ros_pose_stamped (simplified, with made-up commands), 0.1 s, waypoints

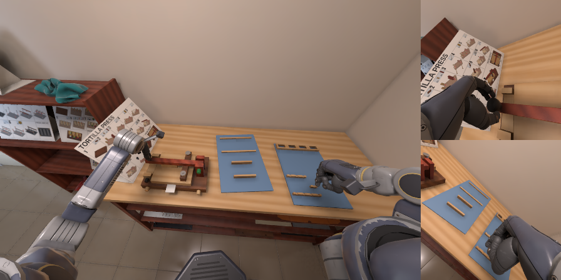R 304 -391 261, -1 0 -100, 100 1 -1, 0, tips 21 44 80, 17 48 124, 6 44 75, -10 40 66, -22 38 59. L 565 262 161, 0 0 -100, -92 -40 0, 32, tips 15 -24 125, 24 -70 125, 6 -71 125, -10 -40 65, -21 -39 59. Base. Camera 113 -8 701, 70 -6 -72, -9 -100 0
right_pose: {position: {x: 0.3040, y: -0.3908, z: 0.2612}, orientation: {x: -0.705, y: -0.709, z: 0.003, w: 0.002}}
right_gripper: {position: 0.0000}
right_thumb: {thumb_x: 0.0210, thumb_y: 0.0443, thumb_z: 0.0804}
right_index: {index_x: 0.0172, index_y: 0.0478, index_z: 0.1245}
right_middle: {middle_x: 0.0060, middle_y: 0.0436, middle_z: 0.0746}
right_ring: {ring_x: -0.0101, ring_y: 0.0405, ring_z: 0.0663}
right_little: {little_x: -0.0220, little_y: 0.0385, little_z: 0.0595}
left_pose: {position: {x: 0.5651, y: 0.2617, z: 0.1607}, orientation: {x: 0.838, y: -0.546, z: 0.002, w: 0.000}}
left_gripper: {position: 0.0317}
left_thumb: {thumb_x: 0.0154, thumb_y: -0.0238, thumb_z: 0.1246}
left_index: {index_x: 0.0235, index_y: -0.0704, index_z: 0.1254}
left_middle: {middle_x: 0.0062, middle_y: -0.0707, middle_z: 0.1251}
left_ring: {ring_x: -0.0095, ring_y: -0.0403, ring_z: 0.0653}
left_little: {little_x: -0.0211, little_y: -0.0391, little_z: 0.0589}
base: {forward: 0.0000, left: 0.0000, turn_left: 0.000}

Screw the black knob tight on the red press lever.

right_pose: {position: {x: 0.3037, y: -0.3906, z: 0.2613}, orientation: {x: -0.705, y: -0.709, z: 0.004, w: 0.003}}
right_thumb: {thumb_x: 0.0210, thumb_y: 0.0438, thumb_z: 0.0805}
right_index: {index_x: 0.0169, index_y: 0.0475, index_z: 0.1248}
right_middle: {middle_x: 0.0058, middle_y: 0.0439, middle_z: 0.0738}
right_ring: {ring_x: -0.0102, ring_y: 0.0399, ring_z: 0.0668}
right_little: {little_x: -0.0220, little_y: 0.0385, little_z: 0.0594}
left_pose: {position: {x: 0.5647, y: 0.2626, z: 0.1603}, orientation: {x: 0.842, y: -0.540, z: -0.004, w: -0.001}}
left_gripper: {position: 0.0255}
left_thumb: {thumb_x: 0.0153, thumb_y: -0.0273, thumb_z: 0.1245}
left_index: {index_x: 0.0235, index_y: -0.0674, index_z: 0.1254}
left_middle: {middle_x: 0.0062, middle_y: -0.0678, middle_z: 0.1251}
left_ring: {ring_x: -0.0095, ring_y: -0.0405, ring_z: 0.0658}
left_little: {little_x: -0.0207, little_y: -0.0390, little_z: 0.0593}
base: {forward: -0.0002, left: 0.0007, turn_left: 0.001}
